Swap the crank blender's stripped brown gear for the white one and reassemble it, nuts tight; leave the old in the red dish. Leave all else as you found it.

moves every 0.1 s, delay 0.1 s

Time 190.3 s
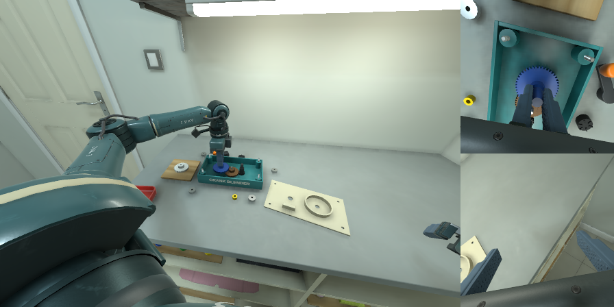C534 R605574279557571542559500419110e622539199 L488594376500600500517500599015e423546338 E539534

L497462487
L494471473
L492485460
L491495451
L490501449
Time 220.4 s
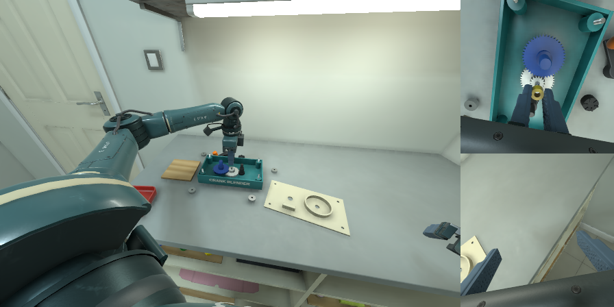C534 R605574279557571542559500419110e622539199 L499594374500600500516500599017e432544342 E539534

L500512500
L500510500
L500509500
L500507500
L500504500
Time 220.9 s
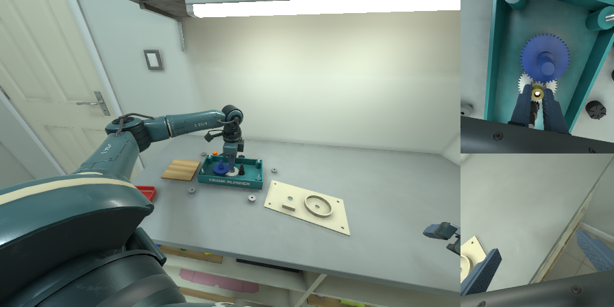C534 R605574279557571542559500419110e622539199 L500600374500600500516500599017e432546342 E539534

L500502500
hold
hold
L500500500500500500512
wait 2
L500497500
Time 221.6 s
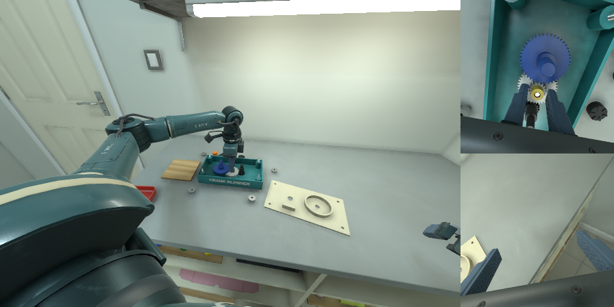C534 R605574279557571542559500419110e622539199 L500601374500600500516500599029e432546342 E539534

L500484500
L501471499
L509465492500501500500
L519469483500503500500
L531482472500505500500
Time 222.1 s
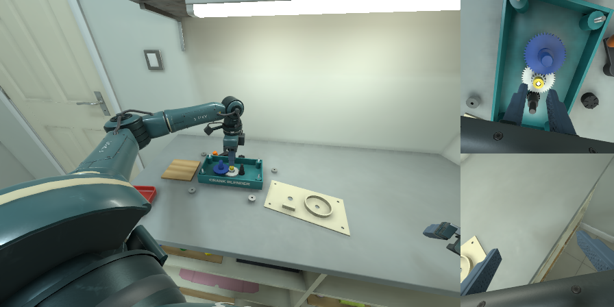C534 R605574279557571542559500419110e622539199 L501591373500600500517500599029e433543342 E539534

L540494464500505500500e527495507
L545500460500506500500e532497507
L546500459500506500500e537498506
Re500500499 L545501459499506500500e540499504
L545500460499506500500
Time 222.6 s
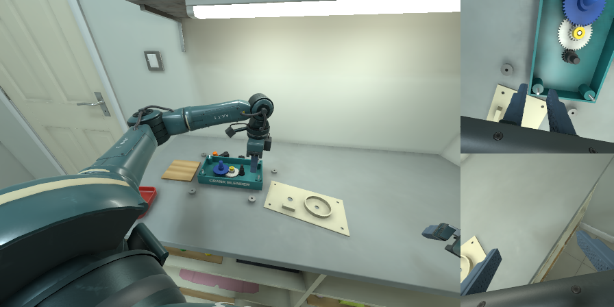C534 R605575279557571541559500419110e622540199 L519587357500600501525499597029e447542345 E539534

L545500461500506500500
L543501462500506500500
L537511466500506500500
L527521475500505500500
L516527486500504499500
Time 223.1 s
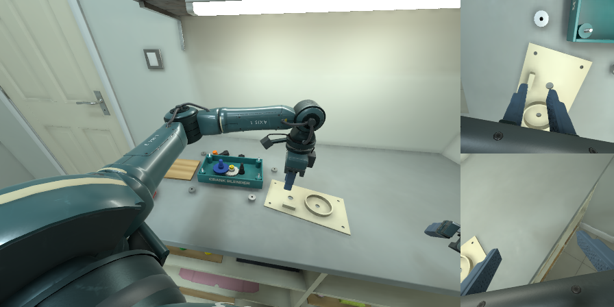C534 R605573279557571542559500419110e622538199 L543587334499600500537500593029e470540344 E539534

L507527494499503499500
L502517499
L500506500500501500500
hold
hold
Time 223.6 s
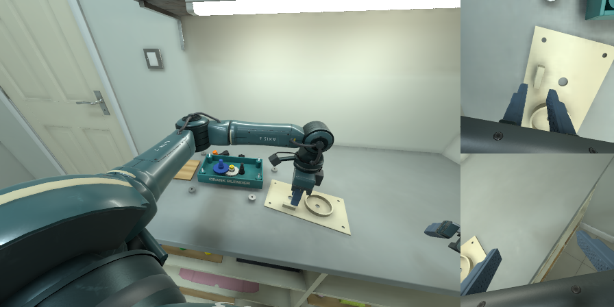C534 R605573279557571542559500419110e622538199 L548597330500600500541500591029e474545343 E539534

L500513501
L500525501
L499527501
L500520500
L500511500
